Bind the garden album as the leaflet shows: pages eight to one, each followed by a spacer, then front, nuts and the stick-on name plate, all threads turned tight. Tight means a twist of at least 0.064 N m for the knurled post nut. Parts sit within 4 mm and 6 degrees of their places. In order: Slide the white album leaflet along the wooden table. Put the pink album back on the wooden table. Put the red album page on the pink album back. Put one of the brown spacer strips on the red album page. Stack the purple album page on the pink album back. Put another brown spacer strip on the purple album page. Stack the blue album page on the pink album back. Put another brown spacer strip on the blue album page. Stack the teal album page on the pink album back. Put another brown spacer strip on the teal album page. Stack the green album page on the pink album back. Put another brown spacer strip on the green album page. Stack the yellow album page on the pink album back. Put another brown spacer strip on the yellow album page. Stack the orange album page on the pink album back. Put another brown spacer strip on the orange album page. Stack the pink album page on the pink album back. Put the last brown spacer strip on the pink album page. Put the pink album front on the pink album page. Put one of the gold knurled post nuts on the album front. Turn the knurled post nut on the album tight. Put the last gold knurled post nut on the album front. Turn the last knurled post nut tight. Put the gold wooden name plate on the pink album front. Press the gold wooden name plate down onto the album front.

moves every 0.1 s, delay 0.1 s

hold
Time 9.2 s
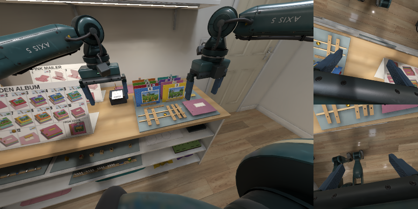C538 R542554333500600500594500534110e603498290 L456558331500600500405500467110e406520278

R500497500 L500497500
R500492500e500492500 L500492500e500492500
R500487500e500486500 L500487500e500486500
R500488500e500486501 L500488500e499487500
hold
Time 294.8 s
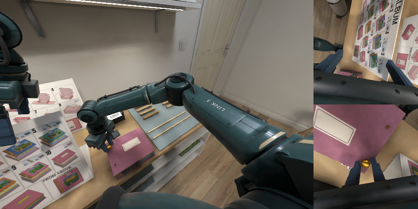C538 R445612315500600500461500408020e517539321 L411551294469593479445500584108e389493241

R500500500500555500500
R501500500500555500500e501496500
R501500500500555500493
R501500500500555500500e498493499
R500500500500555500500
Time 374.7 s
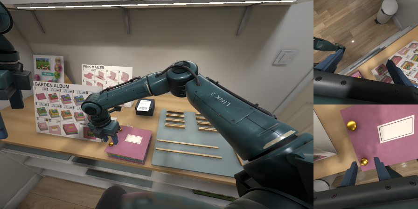C538 R450607320500600500597500477042e524528323 L411546294469593479445500584108e390491241

R553501509500485500500e549492513
R554503509500485500500e550495510
R554504508500485499500e551498507
R554504508500485499500e550497503
R554503509500485499500e551499500
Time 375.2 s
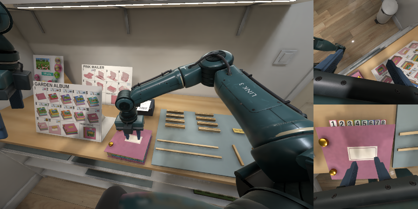C538 R478607325499600501600500504042e551525327 L411545294469593479445501584108e390491240

R554503509500485499500e551499496
R554504509499485499500e551501493
R554504509499485500500e551502489
R553503509500485500500
R554504508500485499500
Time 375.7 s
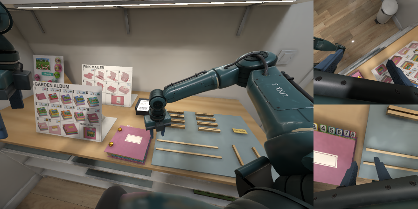C538 R506609329499600500595501531042e578526322 L411546294469593479445500584108e390491240

R554504508500485499500
R554504509500485499500
R554504508500485500500
R554503508500485500500
R554503508500484499500
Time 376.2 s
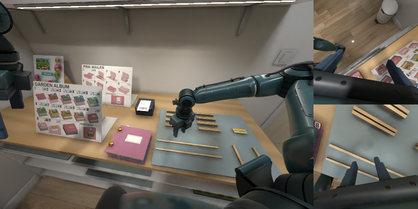C538 R534611333499600500583501555042e604532308 L411546294469593479445501584108e390491240

R554504508500484499500e536518464
R554504509500485499500e533521463
R554504509500485499500e527516464
R554503509500485499500
R554503508500484500500
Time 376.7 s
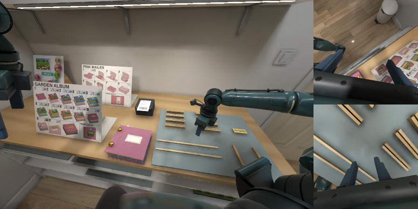C538 R562613338499600500565500576042e619540289 L411546294469593479445500584108e390491240

R554504508500484500500
R554504508500485500500
R554503508500485499500
R553503508500484499500
R553504508500484499500e504506486
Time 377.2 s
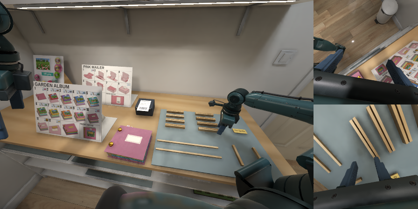C538 R587615341499600500544501590042e624543278 L411546294469593479445500584108e390491240

R553504508500485500500e502507489
R552503508500485500500
R546502507501487500500
R536503505500489499500
R522501504500493499500
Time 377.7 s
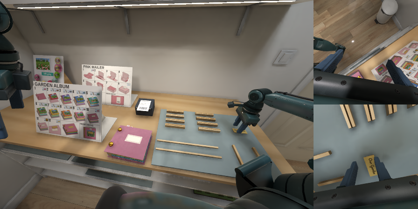C538 R614616345499600500519500598042e626545273 L411545294469593479445500584108e390491240

R509500503
hold
hold
hold
R500502500
R500505500
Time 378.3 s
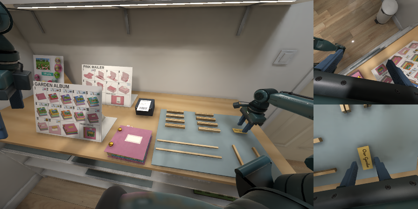C538 R620617347500600500513500599042e625545273 L411545294469593479445500584108e390491240

R500506500
R500506500
R499506500
R499506499
R500505500
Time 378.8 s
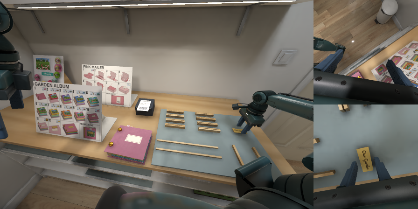C538 R620619347500600500513500599042e625545274 L411545294469593479445500584108e390491240

R500505500
R500505500
R500505500
R500505500
R500504500
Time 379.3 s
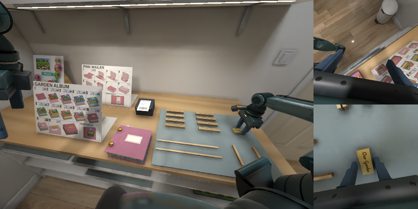C538 R620622346500600500513500599042e625544275 L411545294469593479445500584108e390491240

R500503500
hold
hold
hold
R500499500501500500476
hold
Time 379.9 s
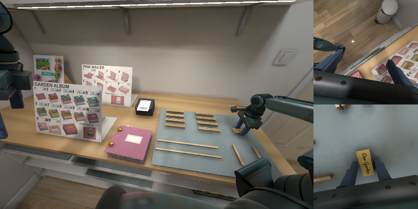C538 R620623346500600500513500599042e625544275 L411545294469593479445500584108e390491240

R500500500
hold
hold
hold
hold
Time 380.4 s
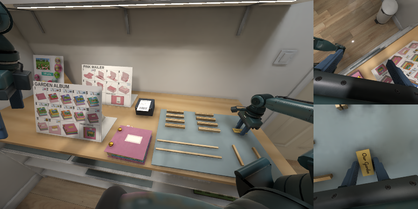C538 R620623346500600501513499599030e625544275 L411545294469593479445500584108e390491240

hold
R500493500
R499481500
R490475499
R474477497499501500500
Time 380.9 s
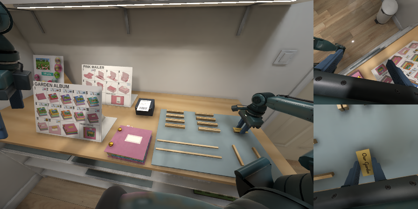C538 R619618346500600501513499599029e626545273 L411545294469593479445500584108e390491240

R459484495
R450492495
R446497494500500500500
R445498494500501500500
R446498494
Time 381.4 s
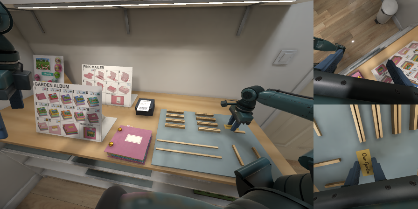C538 R596612344501600500514500599029e625543276 L411545294469593479445500584108e390491240

R446498494
R446499493
R446498494500501501500
R446498494e483489531 Le500500500
R446498494
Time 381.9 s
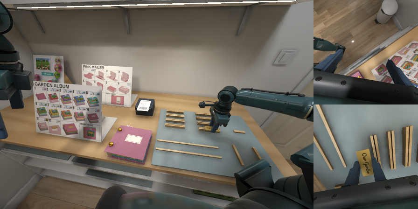C538 R568611340500600500516500599029e618540290 L411545294469593479445500584108e390491240

R446497494
R446499493500501500500
R445498494
R446498494e463488535
R446498494
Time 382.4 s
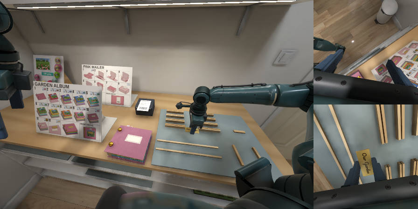C538 R540610337501600500517499599029e603534309 L411545294469593479445500584108e390491240

R446497494500501501500
R446498493
R446498494
R445498494e450496522
R446498494e450496518
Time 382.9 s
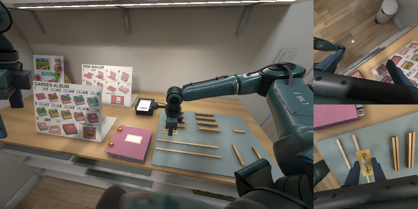C538 R512609334501600500518500598029e579531323 L411545294469593479445500584108e390491240

R446498493500501501500e450498514
R446498493
R446497493
R448498494
R455498494
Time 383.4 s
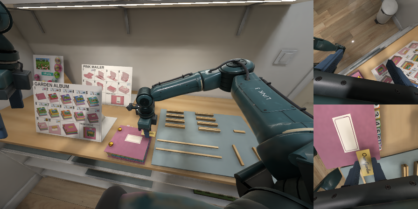C538 R483608330500600500519500598029e553532328 L411545294469593479445500584108e390491240

R465499496501501500500e464499498
R477499498e477498498
R490499499
hold
hold
